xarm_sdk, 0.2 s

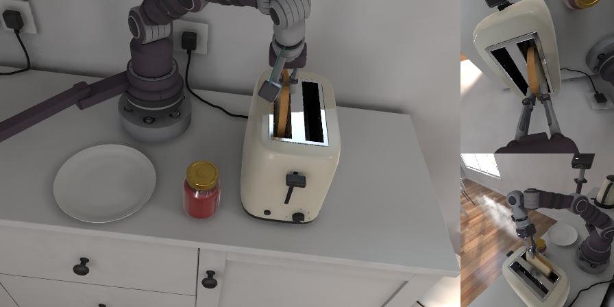R 293 84 255, -15 37 -92, -73 -67 -15, 7. Camera 624 -371 676, -47 48 -74, 65 76 9
arm.set_servo_cartesian([293.2, 83.9, 254.9, -171.0, 21.8, -44.4])
arm.set_gripper_position(66)

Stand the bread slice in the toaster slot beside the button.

arm.set_servo_cartesian([295.6, 85.9, 229.9, -176.5, 21.6, -44.9])
arm.set_gripper_position(77)
